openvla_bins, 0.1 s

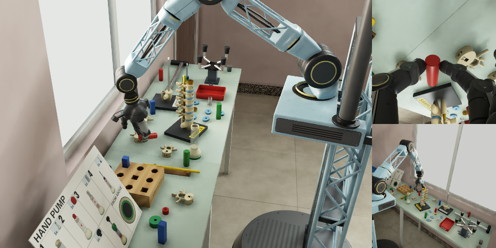R -187 43 1740, 14 76 63, -54 -47 69, 20, tips 0 -25 176, 30 102 173, 0 18 178, -30 102 173. Camera 1815, 2 -86 -51

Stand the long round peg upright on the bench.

129 125 125 122 130 140 8 128 129 128 128 126 129 128 126 128 128 126 129
